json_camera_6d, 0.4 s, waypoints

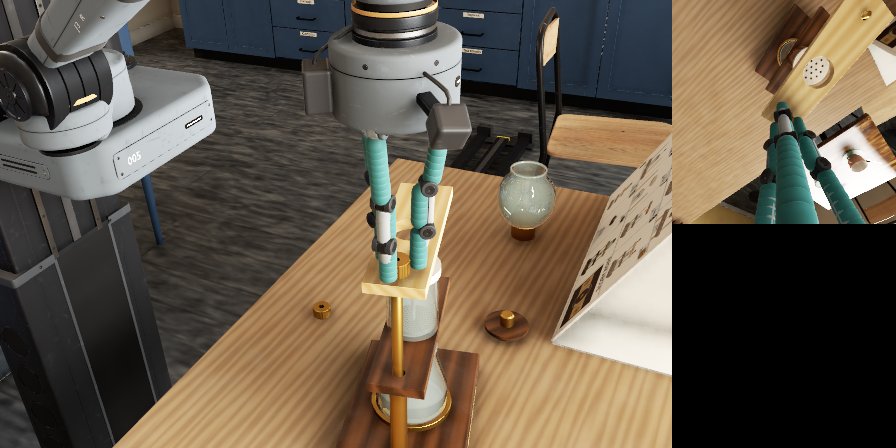R 54 28 632, 5 85 52, 45 -48 75, 22. Camera 638, -6 -85 -52
{"arm": {"position": [0.054, 0.028, 0.632], "rotation": [-0.890, -0.197, 0.412, 0.454, -0.484, 0.748], "gripper": 0.022}}

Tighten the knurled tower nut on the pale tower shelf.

{"arm": {"position": [0.054, 0.027, 0.633], "rotation": [-0.573, -0.402, 0.714, 0.818, -0.335, 0.468], "gripper": 0.014}}
